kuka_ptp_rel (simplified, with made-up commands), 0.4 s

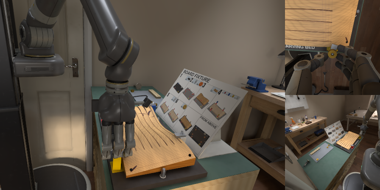R joints 69 47 -7 88 -7 54 8, 236 -591 94, 0 0 -100, -19 -98 0, 23, tips 0 -25 175, 30 23 178, 0 21 178, -30 21 178. Torso joints 855. Base. Camera 71 -995 407, 49 81 -32, 87 -49 9

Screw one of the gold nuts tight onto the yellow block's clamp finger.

PTP_REL {A1 -0.01, A2 0.04, A3 -0.03, A4 -0.06, A5 0.02, A6 0.04, A7 -0.03}
GRIP(23.4)
SET_thumb({thumb_x 0.0, thumb_y -2.1, thumb_z 0.0})
SET_index({index_x 0.0, index_y -4.4, index_z 0.0})
SET_middle({middle_x 0.0, middle_y 2.6, middle_z 0.0})
SET_ring({ring_x 0.0, ring_y -5.5, ring_z 0.0})
